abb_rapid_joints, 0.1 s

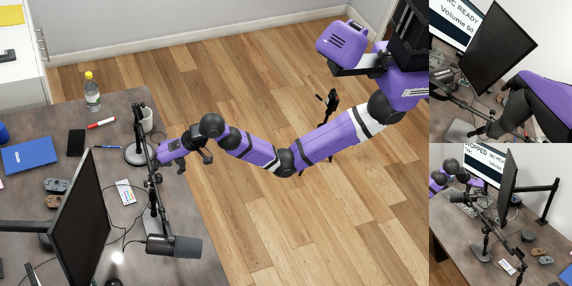R joints 1 43 92 6 -92 -8, 676 -5 1187, 13 -2 -99, 99 1 13, 46, tips 15 3 122, 15 92 122, 7 36 87, -9 31 78, -18 32 71. Torso joints 449. Base. Camera 777 885 2415, -17 -62 -77, -98 18 7
MoveAbsJ [0.9,43.4,92.4,6.1,-91.6,-8.1], vmax, fine, tool0;
g_MoveTo 46.5;
Set_thumb [15.1,2.7,122.1];
Set_index [15.1,92.0,121.7];
Set_middle [6.6,36.3,86.9];
Set_ring [-8.8,31.1,78.4];
Set_little [-18.5,32.3,70.7];
Set_torso [448.9];
Set_base [0.0,0.0,0.0];

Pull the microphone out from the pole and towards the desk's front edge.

MoveAbsJ [-1.9,35.2,95.2,3.9,-78.4,-5.6], vmax, fine, tool0;
g_MoveTo 30.6;
Set_thumb [15.1,13.7,122.1];
Set_index [15.1,80.0,122.7];
Set_middle [6.6,36.3,86.8];
Set_ring [-9.0,31.0,78.0];
Set_little [-17.7,32.4,70.7];
Set_base [0.0,-0.1,0.0];
